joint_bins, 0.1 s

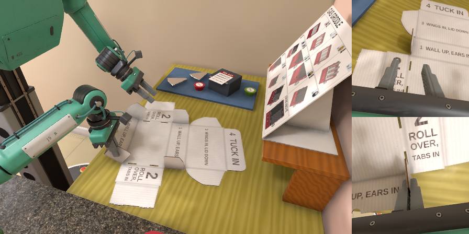R joints 25 34 -54 121 32 -97 52, 442 -139 59, 20 4 -98, 16 -99 0, 2. L joints 12 24 -52 128 -17 -95 62, 476 118 123, 71 11 -69, 16 -99 1, 42. Torso joints 813. Base. Camera 771 -601 617, -21 76 -61, 96 27 0

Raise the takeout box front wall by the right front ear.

133 123 131 118 142 119 124 0 130 131 127 126 128 134 130 97 127 128 128 128
